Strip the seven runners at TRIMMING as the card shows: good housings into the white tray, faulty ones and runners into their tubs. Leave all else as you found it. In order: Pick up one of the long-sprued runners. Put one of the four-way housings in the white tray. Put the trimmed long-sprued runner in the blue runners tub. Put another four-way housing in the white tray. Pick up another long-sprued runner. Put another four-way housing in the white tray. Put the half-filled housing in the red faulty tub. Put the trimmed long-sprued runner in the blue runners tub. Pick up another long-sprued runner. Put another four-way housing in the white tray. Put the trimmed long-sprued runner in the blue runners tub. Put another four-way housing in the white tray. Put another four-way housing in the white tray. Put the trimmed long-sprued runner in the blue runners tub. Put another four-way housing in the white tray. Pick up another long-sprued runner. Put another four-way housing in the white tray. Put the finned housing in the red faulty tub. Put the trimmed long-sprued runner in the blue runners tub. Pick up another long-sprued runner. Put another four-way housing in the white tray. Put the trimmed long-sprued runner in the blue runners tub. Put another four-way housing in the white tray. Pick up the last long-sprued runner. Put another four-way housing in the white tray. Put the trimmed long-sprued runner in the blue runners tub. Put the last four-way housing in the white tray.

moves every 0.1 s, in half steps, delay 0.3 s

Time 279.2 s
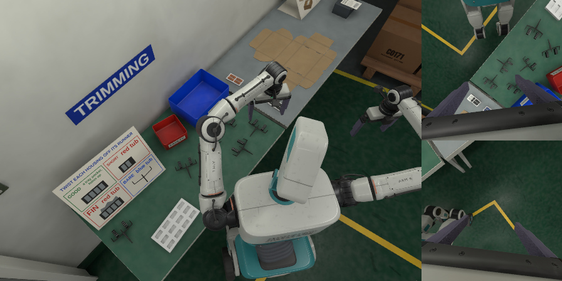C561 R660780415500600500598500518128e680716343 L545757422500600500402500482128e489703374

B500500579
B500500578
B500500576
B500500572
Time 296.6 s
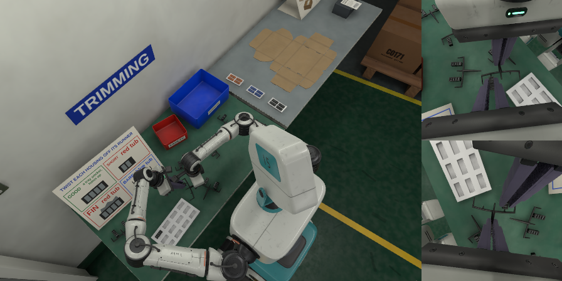C561 R469822368500600499456501590006e525765417 L452820368548586514544490411013e430742284

R507494508 L490502490479500491500
R522486522501498502500 L469496474492498498500
R524478544 L461494451503492505500e482482443
R513472568503498501500 L468502429507486512500e477468396
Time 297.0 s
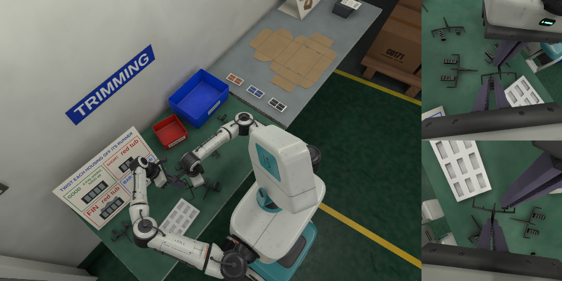C561 R469822368500600499456501590006e525765417 L452820368558581495541466415013e433746300

R503466585504496503500 L475508413509480516500e479474367
R498464592505494504500 L476510406510478515500e491480356
R499464597506496503500 L476510403512478514500
R497462598506496503500 L479510404511478512500
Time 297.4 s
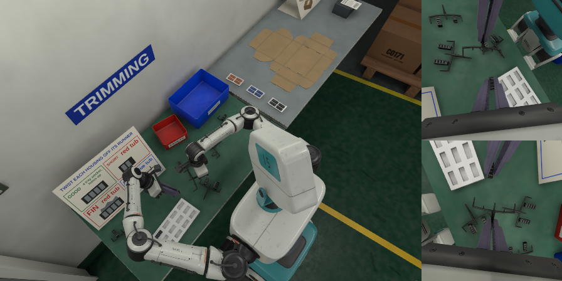C561 R473816380499600500454499589006e531763424 L445820355553585501550470419013e430743289

R497462598505496504500 L479510404513478511500
R499462597507496505500 L478510402513478511500
R499464597507496505500 L478510407512478509500
R497464598506496503500 L478510411511478508500
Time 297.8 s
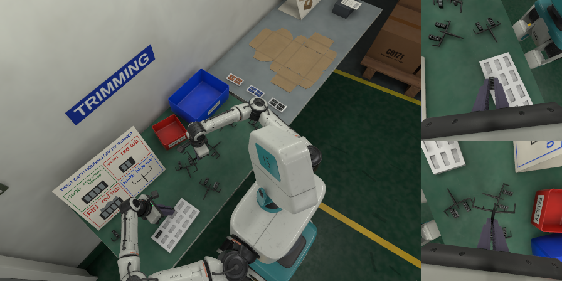C561 R472808401496600504451495587006e539758431 L440823334542589518566484427013e431741256

R498466599505496504500 L483510423510482506500
R499472601507496505500 L486508441507488505500
R497482602507496505500e522480511 L492504465505494504500e523514476
R498494604506496503500 L497502486e513508486
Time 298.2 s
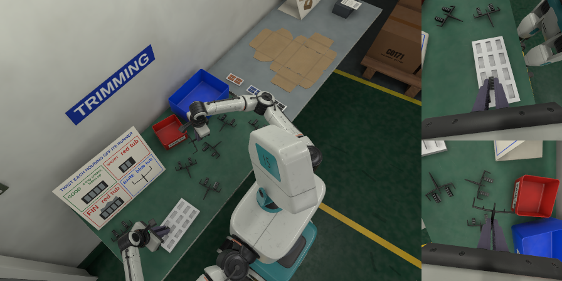C561 R472800422493599507448490585006e546754436 L435825314531589534578497438013e444748227

R496498605507496505500 L498502496500498500500
R498502604507496505500 L500500500
R498500604507496505500
R498500604507496505500
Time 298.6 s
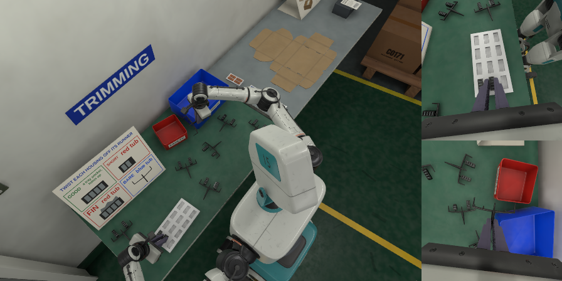C561 R472797445489599511446485583006e551750438 L434826308527588538581500441013e452752218

R495500603507496505500
R495500599507496505500
R496500584507496505500
R496500564506496503500
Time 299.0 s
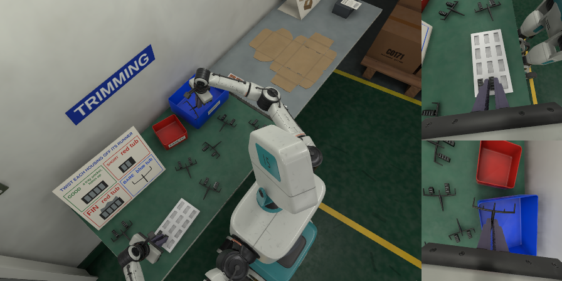C561 R471797468486598515444480580006e551749438 L434825308527588538581500442013e452752218

R496500539
R497500515503500501500
hold
hold
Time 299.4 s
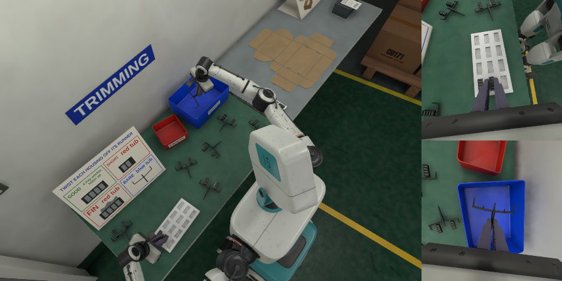C561 R471797485483597517442476578006e546747436 L434825308527588538581500442013e452752218

hold
R497528499 L500510500
R497556499 L500518500
R498576501e513532507 L500518500
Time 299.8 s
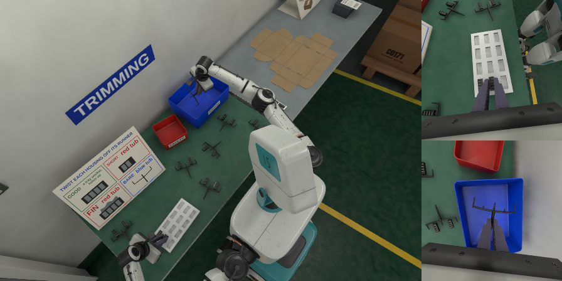C561 R471797486482597518442475578006e545747435 L434825308527588538581500442013e452752218

R500582500 L500514500
R499582498
R497574499 L500502500
R497556499
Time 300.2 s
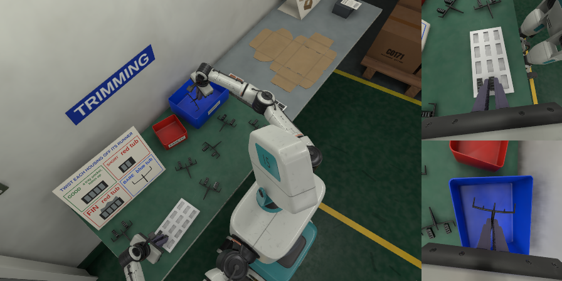C561 R470810486483597519442475578006e546752436 L434829308527588538581500442013e452752218

R500538500
R500520500
hold
hold
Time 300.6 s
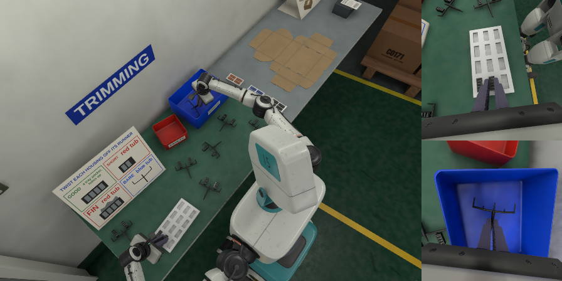C561 R470824486483597518442475578006e547759436 L434829308527588538581500442013e452752218

hold
R500500500500500500540 L500500500500500500510
R500500500500500500540
R500500500500500500540
R500500500500500500540
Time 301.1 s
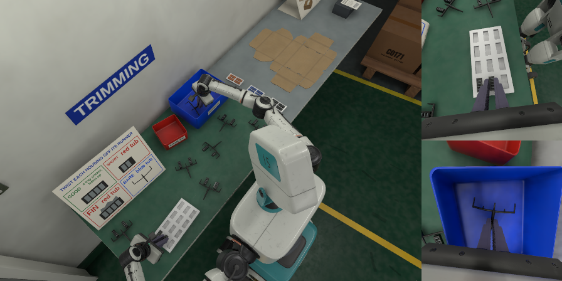C561 R470826486482597518442475578006e547761435 L434829308527588538581500442013e452752218

R500500500500500500530
hold
hold
hold
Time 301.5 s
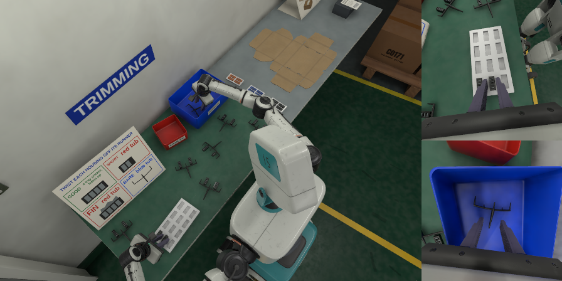C561 R470826486482597518442475578046e547761435 L434829308527588538581500442023e452752218

hold
hold
R500486500 L500486500
R500462500 L500460500
R500436500 L500444500
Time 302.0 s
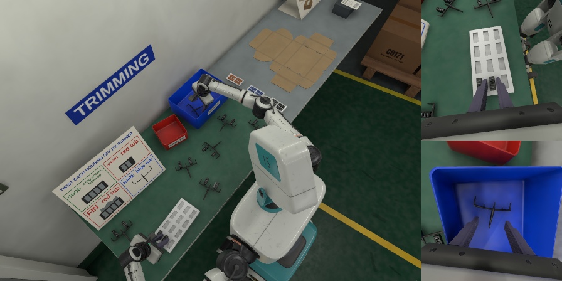C561 R470826486482597518442475578072e547761435 L434829308527588538581500442023e452752218

R502416499 L500446500
R503410496 L500462500
R505416488 L502482499
R513440470498498496500e518470508
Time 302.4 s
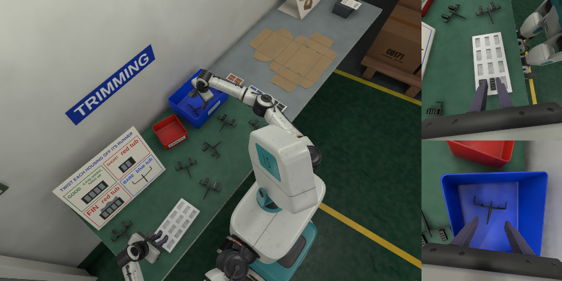C561 R470818486482597518442475578072e547757436 L434822308527588538581500442023e453752217

R523472446494496494500e534484516
R533496427493496492500e543506520
R537504413492496490500e544514517
R540508407490494490500e540510514
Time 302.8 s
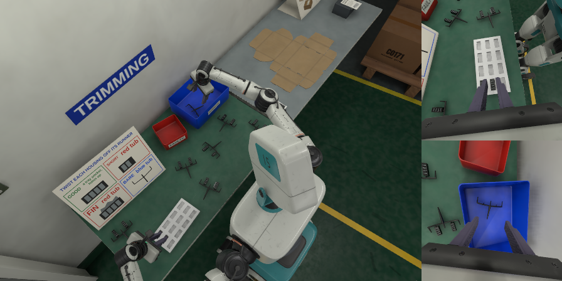C561 R472800481483597518441476577072e549750437 L434817307527588538581500442023e453752217

R541510404490494490500
R540518407490494490500
R538530411490494490500
R536544416489496492500
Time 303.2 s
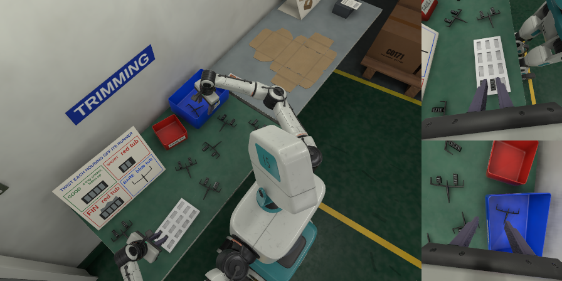C561 R479800465488598513437483576072e559751441 L434817308527588538581500442023e453752217

R533560423489496492500
R529568429491496491500
R526566431492496493500
R523556442494496494500
